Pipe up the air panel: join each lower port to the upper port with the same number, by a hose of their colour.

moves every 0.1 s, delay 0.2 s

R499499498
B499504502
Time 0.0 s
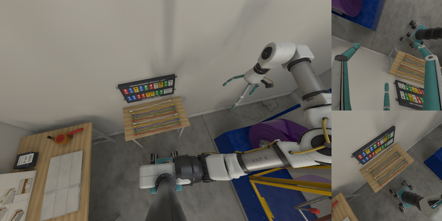C564 R611652347500600500400500492175t500404700i583548700m417548700e615590258

B495515506
B490530512
B486543518
R487493497 B483553522
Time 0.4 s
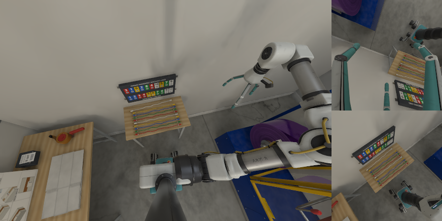C564 R609653347499600499400499492175t500404700i583548700m417548700e612590257

B481558524
B481558523
B482552522
B485542518
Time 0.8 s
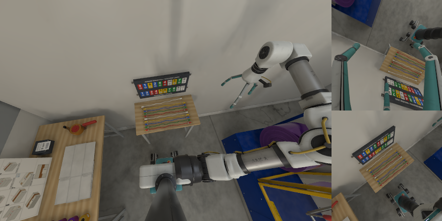C564 R607652347500600500400500492175t500404700i583548700m417548700e615588257

B489529514
B495515507
hold
hold
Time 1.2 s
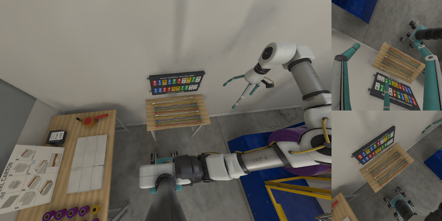C564 R614651348501600500400501492175t500404700i583548700m417548700e622590259

hold
hold
hold
hold
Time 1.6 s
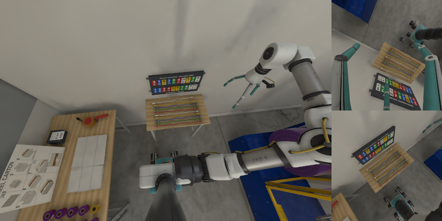C564 R613653347499600500400499492175t500404700i583548700m417548700e616591258

hold
hold
hold
hold
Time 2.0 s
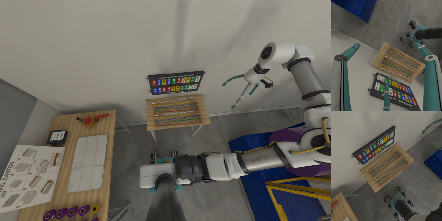C564 R611652347500600500400500492175t500404700i583548700m417548700e615590258

B500500500
Re493493499
R498498498e484484498
Re477478498
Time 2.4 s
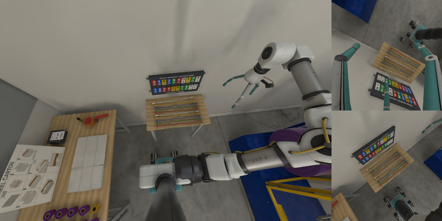C564 R611652347500600500400500492175t500404700i583548700m417548700e615590258

R497498498e475478499
R505507498503499502500t500506500i495497500m505497500e495495495
R516520498506497506500t500512500i490494500m510494500e527523488
R525539500511493510500t500511500i490494500m510494500e556552480
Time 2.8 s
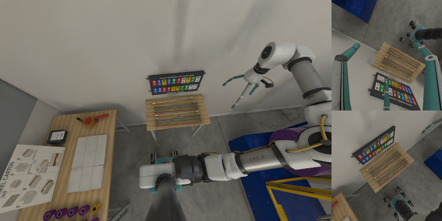C564 R611652347500600500400500492175t500404700i583548700m417548700e608583257

R530557504515488514500t500511500i491495500m509495500
R522568512519483516500t500511500i490495500m510495500
R509571523521479516500t500511500i491495500m509495500
R494568532523478513500t500511500i491495500m509494500
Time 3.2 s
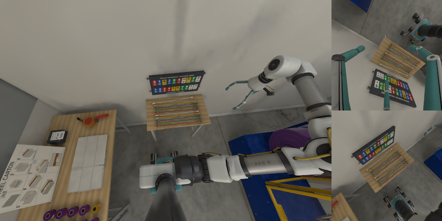C564 R619665349488599511402490483146t500421700i569540700m431540700e621594252

R483564540524478510500t500511500i491494500m509494500
R475558544525481506500t500511500i491494500m510495500
R472555547525484504500t500511500i490494500m510495500
R473551546524489501500t500511500i490495500m510494500e511550514
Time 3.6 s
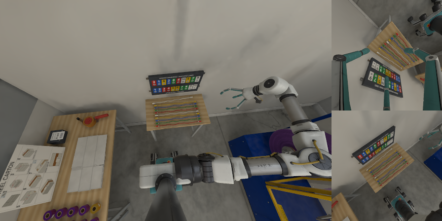C564 R615688361468590530412483456116t500436700i556532700m444532700e636622248

R476548544522493500500t500511500i490495500m510494500e507540513
R479544540521497499500t500512500i490494500m510494500
R482542535520500498500t500512500i490494500m510494500
R485540531519502498500t500512500i490494500m510494500
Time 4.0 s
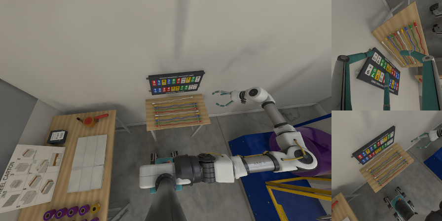C564 R607704377461579548419495442086t500451700i544525700m457525700e641640252

R488538527518504498500t500512500i489494500m511494500
R489537524517506498500t500513500i489494500m511494500
R490536521516507497500t500513500i489494500m511494500
R490535518516507497500t500512500i489494500m511494500
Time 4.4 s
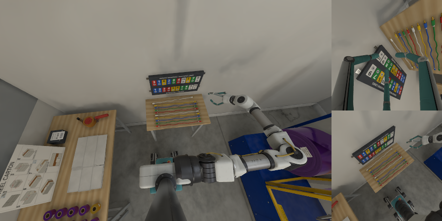C564 R603717389463568564418509443054t500468700i530517700m470517700e642648255

R489534516516508498500t500506500i490494500m510494500
R490528512513507498500t500504500i495497500m505497500
R492519509508506498500t500505498i495497498m505497498
R494510506505504498500t500501500i499499500m501499500
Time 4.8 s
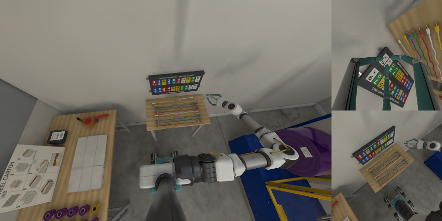C564 R600729396470556577414520452025t500482700i516510700m484509700e642655257

R494505504
R496503502502502499500
R496502502502502500500
R495502502503502500500
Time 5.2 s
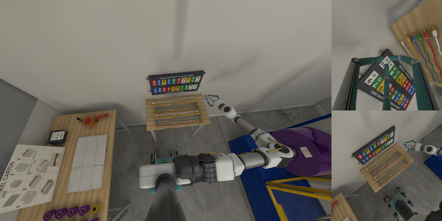C564 R600733398475552582413525457021t500483700i515508700m485508700e642660259

R493502503503501500500
R493501503503501500500
R493502503503501500500
R494502503503501500500
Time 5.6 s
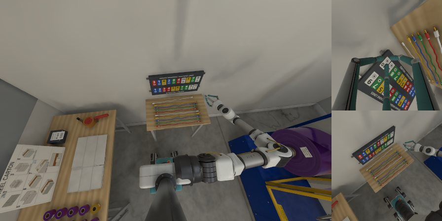C564 R600735398477550584412526460021t500483700i515508700m485508700e642661259

R494502503503501500500
R493502503503501500500e498519497
R490506503504502500500e497530498
R483516506508504500500e494546498
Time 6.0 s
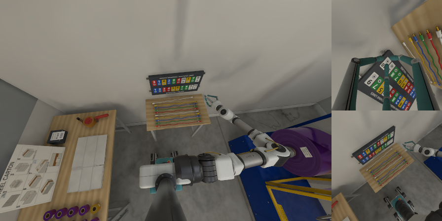C564 R599736399478547585412527462021t500483700i515508700m485508700e641663260

R478524509512508499500e489561500
R471529512515510499500
R466530514515512498500
R464530515515514498500
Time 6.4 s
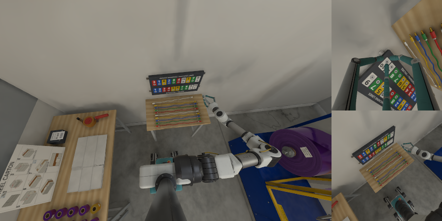C564 R595741402483539590410531469021t500483700i515508700m485508700e640674260

R464528518513516496500
R464529520510519494500
R466528523506520491500
R469528525501521489500
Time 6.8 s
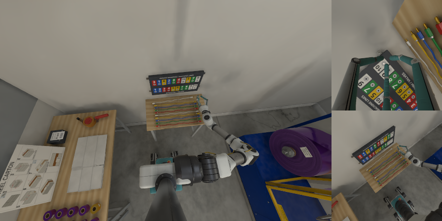C564 R585750408498525597408537489021t500483700i515508700m485508700e631700263

R472527525495520487500
R475526525490519486500
R476526523485517485500
R477525521481514485500
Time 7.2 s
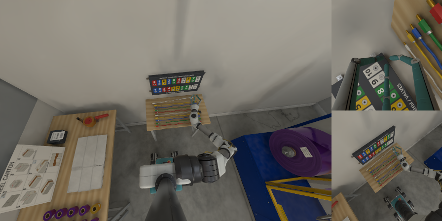C564 R578760416523523595413548510021t500483700i515508700m485508700e612722273

R477523519478512484500
R478521518476511484500
R477518516474509484500
R478514514471508484500
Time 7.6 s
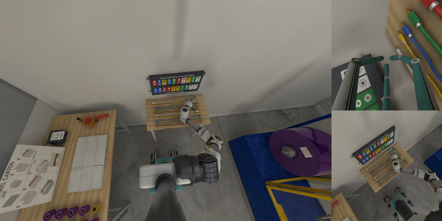C564 R573769422543535583425565511021t500483700i515508700m485508700e594730287

R478510511469507485500
R481506508467506485500
R484502505468505486500
R489498502471505488500
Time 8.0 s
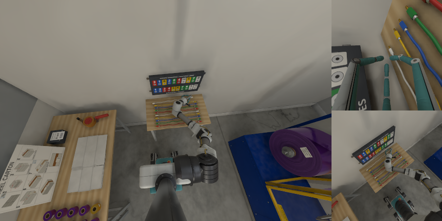C564 R567776426557550565438578494021t500483700i515508700m485508700e575729301

R493495499477504491500
R497495498486503495500
hold
hold
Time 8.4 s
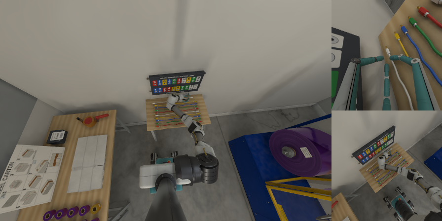C564 R565777425568560543448580471021t500483700i515508700m485508700e558722314

hold
R499498499500500500500
hold
hold
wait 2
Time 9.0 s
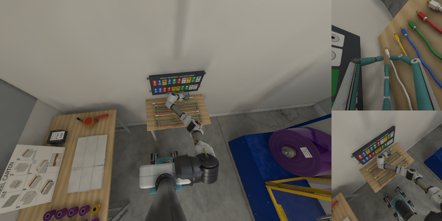C564 R565776425568560541448580469021t500483700i515508700m485508700e557721315

hold
hold
R498497498
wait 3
R507505504500501500500
R513512509
R513519510
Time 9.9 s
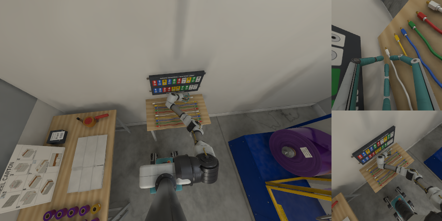C564 R565776425568560541448580469021t500483700i515508700m485508700e557721315

R508522506500501500500
R503516502
hold
hold
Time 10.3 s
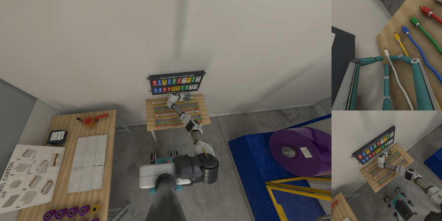C564 R568782428569560540448580470021t500483700i515508700m485508700e554720316

Ri499503500m499503500
hold
Ri499504500
Rt500508500i474488489m525488489
hold
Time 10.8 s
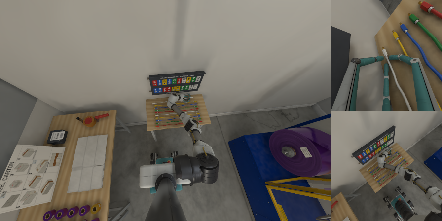C564 R569783428569560540448580470019t500483700i515506699m486506699e552720317

hold
Ri482495492
hold
hold
